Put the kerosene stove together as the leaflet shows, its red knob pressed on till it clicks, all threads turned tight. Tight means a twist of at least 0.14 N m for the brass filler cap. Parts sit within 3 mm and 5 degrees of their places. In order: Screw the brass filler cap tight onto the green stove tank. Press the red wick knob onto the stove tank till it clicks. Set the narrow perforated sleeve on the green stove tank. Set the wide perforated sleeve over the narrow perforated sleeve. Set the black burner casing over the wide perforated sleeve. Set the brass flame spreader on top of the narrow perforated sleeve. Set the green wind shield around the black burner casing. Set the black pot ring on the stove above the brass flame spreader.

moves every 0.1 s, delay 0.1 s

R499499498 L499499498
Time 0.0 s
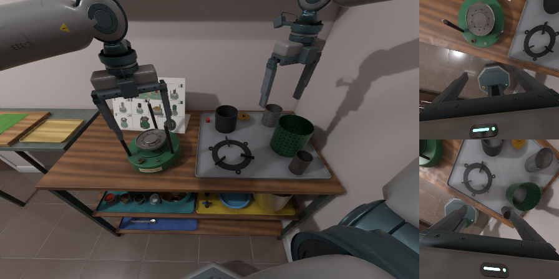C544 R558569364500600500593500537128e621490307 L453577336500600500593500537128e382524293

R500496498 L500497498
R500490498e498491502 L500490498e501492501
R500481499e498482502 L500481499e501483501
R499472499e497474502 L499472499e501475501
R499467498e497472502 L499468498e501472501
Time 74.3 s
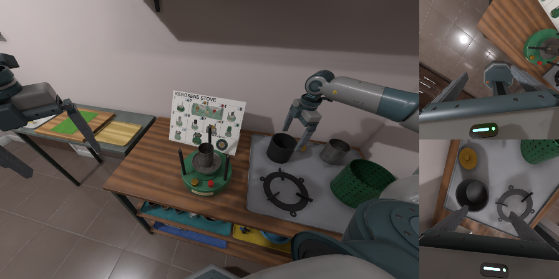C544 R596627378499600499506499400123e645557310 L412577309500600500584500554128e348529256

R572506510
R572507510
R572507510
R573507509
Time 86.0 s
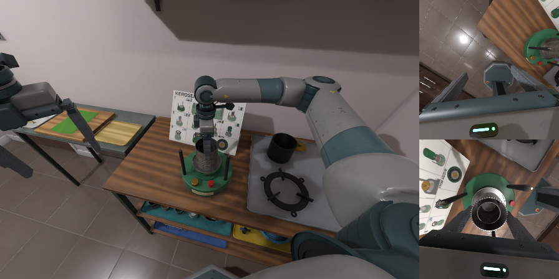C544 R497624362500600500506500400097e582560357 L412577309500600500584500554128e349529255

R500448498
R501449498
R500455499
R500466499
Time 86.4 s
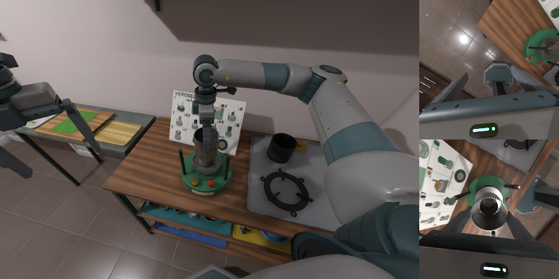C544 R497609362499600500506500400097e582553358 L412577309500600500584500554128e349529255

R500476499
R501487499
hold
R501497499
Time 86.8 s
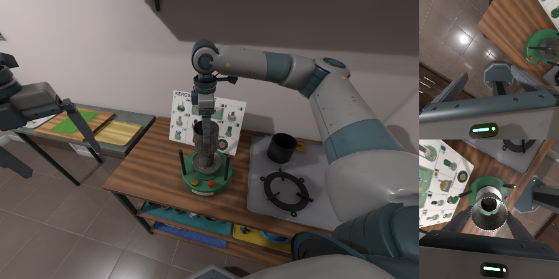C544 R497601362500600500506500400097e581548358 L412577309500600500584500554128e349529255

hold
hold
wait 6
R501504499
R501512499
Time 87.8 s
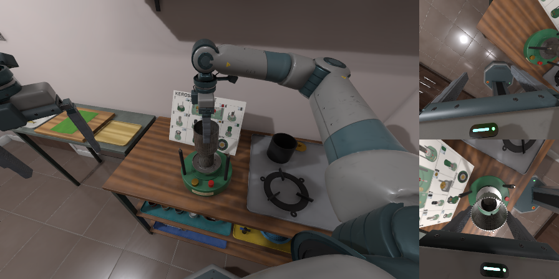C544 R497601362500600500506500400097e581548358 L412577309500600500584500554128e349529255

R501526499e502511500
R501538499e501519500 Le500503502
R501548499e501525500 Le500502502
R501552499
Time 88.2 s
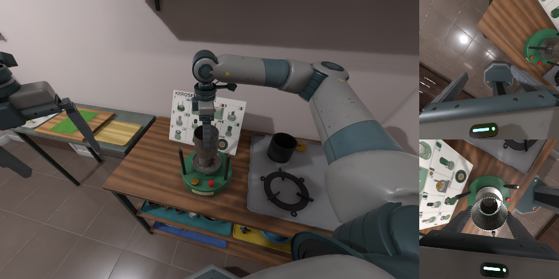C544 R497610362500600500506500400097e581550358 L412577309500600500584500554128e349529255

R500546499
R500535499
R500523499
R500515498
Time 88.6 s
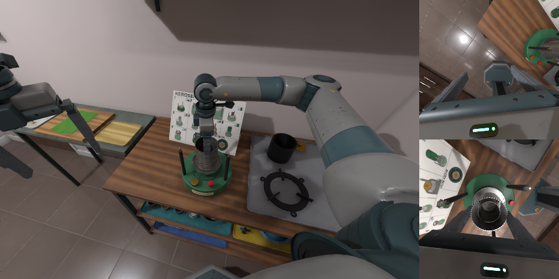C544 R497625362500600500506500400097e582559358 L412577309500600500584500554128e349529255

hold
R501503499
hold
R501500499
hold
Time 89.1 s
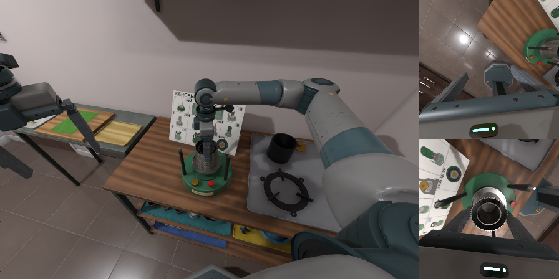C544 R497628362500600500506500400097e582562358 L412577309500600500584500554128e349529255

hold
R501500499500500500513
hold
hold
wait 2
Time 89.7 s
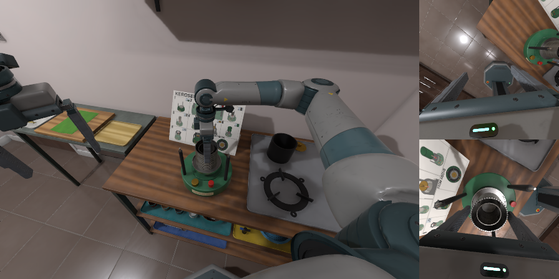C544 R497628362500600500506500400110e582562358 L412577309500600500584500554128e349529255

hold
R500494499
R500487499
R501475499
R503466500
R511466503
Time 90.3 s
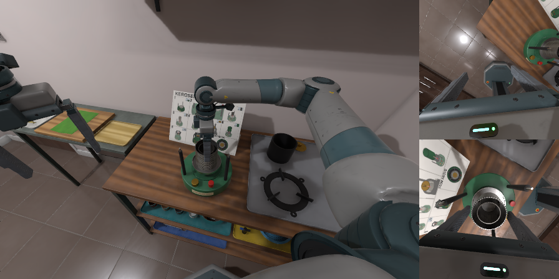C544 R497625362500600500506500400110e582560358 L412577309500600500584500554128e349529255

R523473507
R538487513
R552498518
R561506520e553502479
